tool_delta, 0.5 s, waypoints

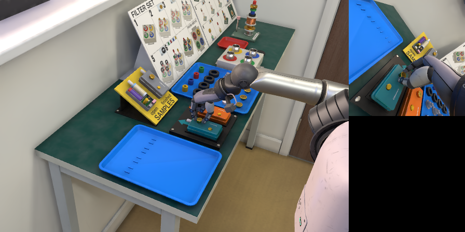R 113 643 851, -3 100 2, -91 -3 42, 6, tips 13 27 104, 13 53 106, 6 37 56, -8 35 49. Base. Camera 697, 3 60 80, 100 -6 0

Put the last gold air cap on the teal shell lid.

R500500503500500500494t501507498i501493498m500500500r500500500 B500500500
